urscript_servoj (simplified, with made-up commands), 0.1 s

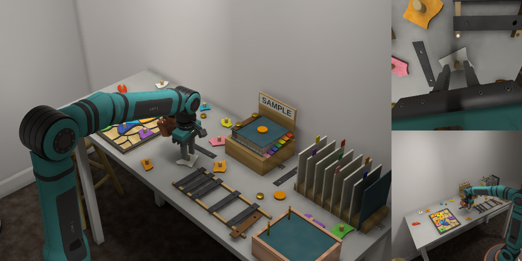R joints -7 -1 114 0 67 -93, 615 67 37, 0 0 -100, -98 -17 0, 30. Base. Camera -379 -1063 1212, 55 60 -58, 72 -70 -4
servoj([-0.1205, -0.0196, 1.9916, -0.0022, 1.1691, -1.6230])
rq_move(184)
set_base([0.000, 0.000, 0.0000])

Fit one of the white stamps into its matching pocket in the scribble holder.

servoj([-0.1222, -0.0127, 2.0095, -0.0020, 1.1438, -1.6213])
